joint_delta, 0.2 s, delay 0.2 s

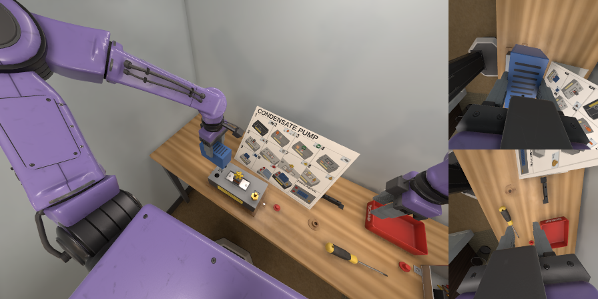R joints 91 75 100 119 53 122 102, 430 -307 251, 1 0 -100, 99 -17 1, 38. L joints 159 31 19 125 -30 -62 138, 414 224 231, 1 1 -100, 98 -18 1, 55. Torso joints 801. Base. Camera 116 33 689, 54 27 -80, 45 -89 0

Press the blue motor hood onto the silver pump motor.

R500499500499500500500500 L462378626475590524589490 B500500500
